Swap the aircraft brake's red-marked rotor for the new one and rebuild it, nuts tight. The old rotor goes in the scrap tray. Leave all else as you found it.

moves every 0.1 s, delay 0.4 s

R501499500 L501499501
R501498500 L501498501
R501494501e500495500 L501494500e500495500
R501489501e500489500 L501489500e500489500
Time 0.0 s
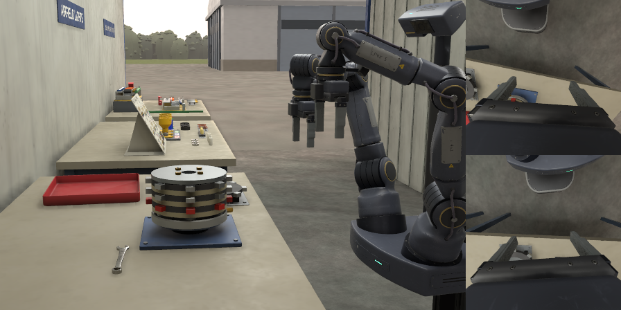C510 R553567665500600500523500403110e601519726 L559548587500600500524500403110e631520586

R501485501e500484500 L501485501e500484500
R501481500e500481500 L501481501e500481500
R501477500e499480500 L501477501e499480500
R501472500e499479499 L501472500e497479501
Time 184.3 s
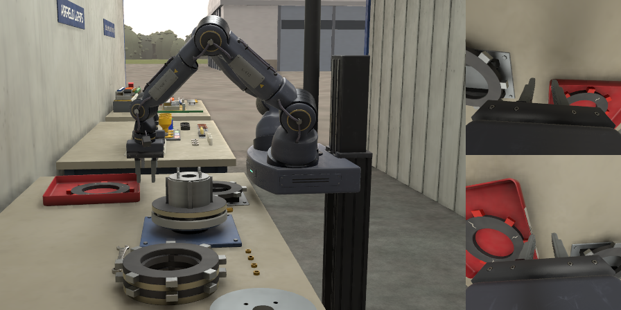C510 R430598729501599488599501511033e475486771 L435598675498599512401500488033e488485644

R553499491500501500500 L553499490
R551500491 L551500491
R551500490 L551500491500501499500
R539504493 L540504493
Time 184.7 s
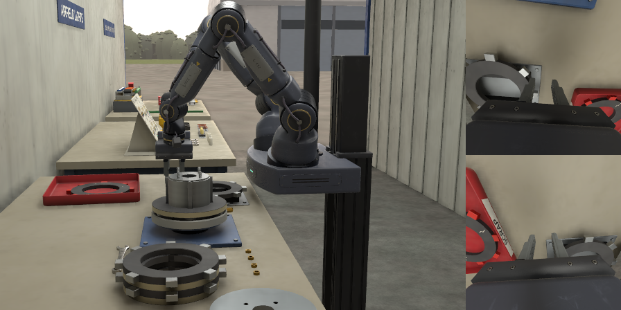C510 R452598725501599488599500511033e483478768 L458598670498599512401499489033e499477640

R524511496 L524511496
R511511498 L510510499
L503504500
L502500500
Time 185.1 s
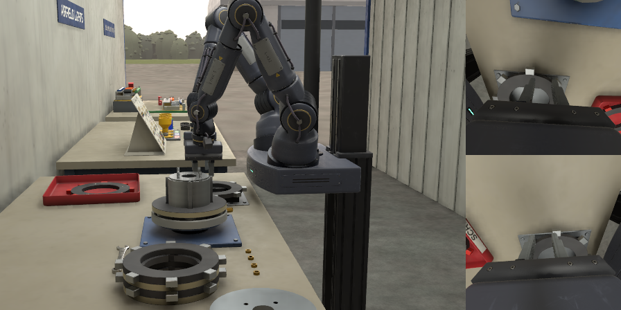C510 R475598720500599488599501510033e491471760 L480598666498599512401500490033e510470638

hold
hold
hold
hold
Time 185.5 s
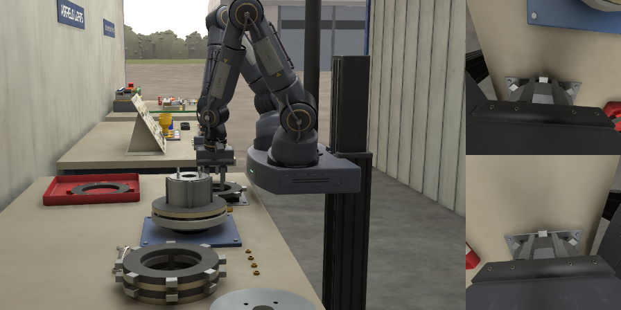C510 R481602719501599488599500510033e491471754 L487602664499599512401500490033e509471638

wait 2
R501501501500500500529 L501501501500500500529
R500508501 L500508501
R499515501499500499500 L499515501
R500517501 L500517501
R501515500 L501515502
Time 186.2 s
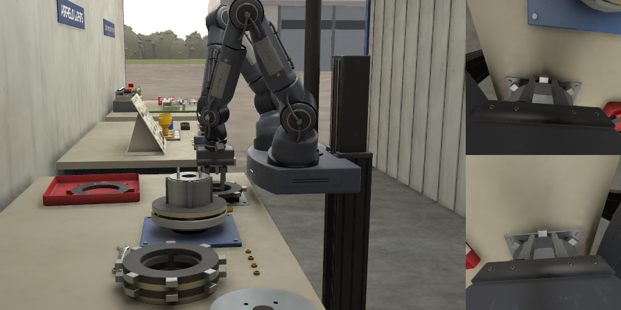C510 R481602719501599488599500510033e491471754 L487602664499599512401500490033e509471638

R502509495 L501508505
R502503491 L500502509
R502500489 L499500511500499501500
R502499490 L500500511
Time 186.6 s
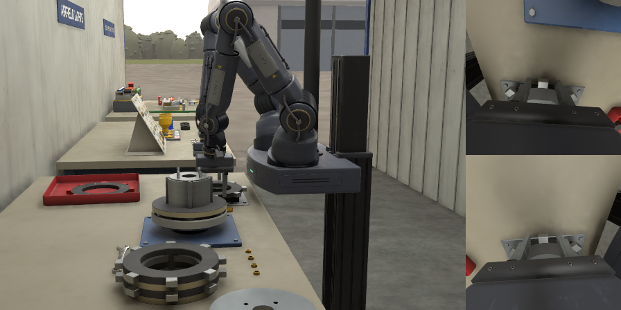C510 R481608719502599487599499510060e487475751 L486608665499599512401501490056e502474641

R502499489 L499500512
hold
hold
R500491488 L497492511
